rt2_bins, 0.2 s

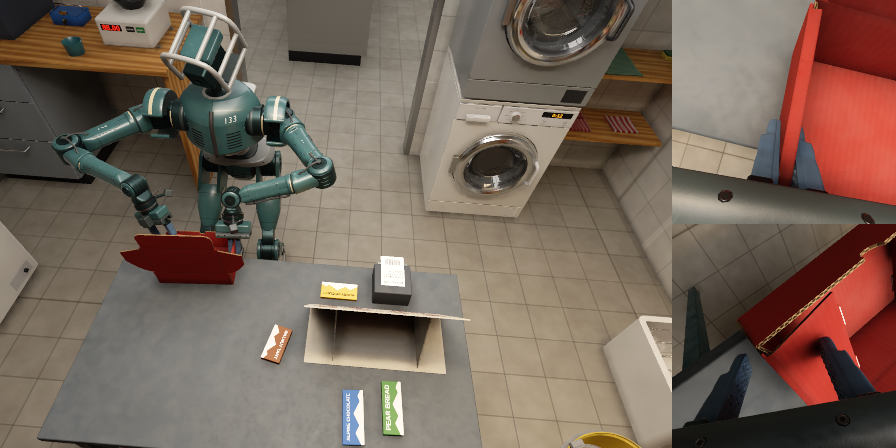R 463 -114 72, 29 35 -89, 21 88 42, 65. L 487 115 38, 48 2 -88, 4 -100 0, 9. Base. Camera 1287 453 1194, -64 0 -76, -6 100 4

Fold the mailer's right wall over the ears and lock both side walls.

0 143 130 123 112 109 150 116 128 128 128 128 128 128 255 128 128 128
